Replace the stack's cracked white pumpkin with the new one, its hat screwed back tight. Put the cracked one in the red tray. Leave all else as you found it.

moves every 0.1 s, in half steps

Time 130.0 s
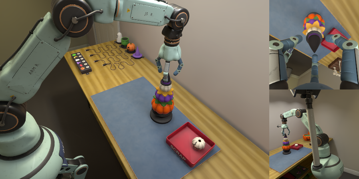C542 R533611401500600500566500425065t500459646i535519647m465522646e454537366

R487422494
R473424489m500498500
R460436483
R454452479
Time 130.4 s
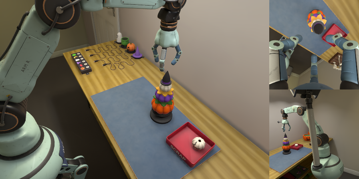C542 R526596398501600500566500425065t500459647i535520647m465520646e448530363

R462470482
R473480489
R489492495
hold
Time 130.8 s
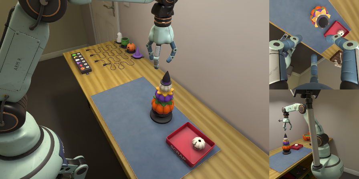C542 R521593395500600500566500425065t500459647i535520647m465520646e441525361

R500500500
hold
hold
hold
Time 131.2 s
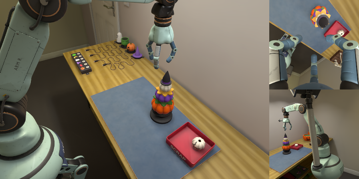C542 R521593395500600500566500425065t500459647i535520647m465520646e442525361

hold
hold
hold
hold
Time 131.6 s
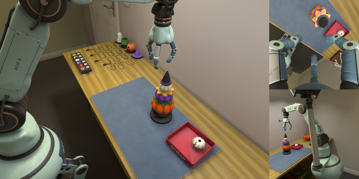C542 R521593395500600500566500425065t500459647i535520647m465520646e442525361

done
